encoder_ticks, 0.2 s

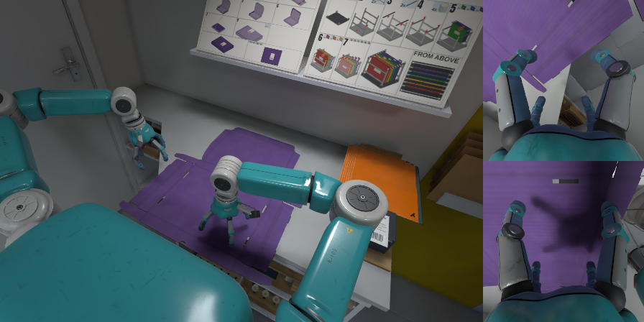R joints 105 36 -78 114 98 -82 -35, 359 -24 51, 3 4 -100, -71 71 0, 126, tips 0 -73 123, 72 0 124, 0 72 123, -72 0 123. L joints 104 90 -88 115 113 -73 47, 440 318 103, 9 -20 -98, -100 -6 -8, 100, tips 0 57 123, 56 0 123, 0 -56 123, -56 0 123. Torso joints 272. Base. Camera -9 -230 678, 68 31 -67, 46 -89 6
3238,2453,1163,3345,3164,1118,1647,126,0,-73,123,72,0,124,0,72,123,-72,0,123,3234,3072,1042,3355,3329,1213,2578,100,0,57,123,56,0,123,0,-56,123,-56,0,123,272,0,0,2048

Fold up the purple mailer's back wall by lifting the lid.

3262,2318,1160,3202,3178,1107,1639,126,0,-73,123,72,0,124,0,72,123,-72,0,123,3210,3024,1042,3190,3412,1227,2696,86,0,52,123,44,0,123,0,-44,123,-44,0,123,273,0,0,2048
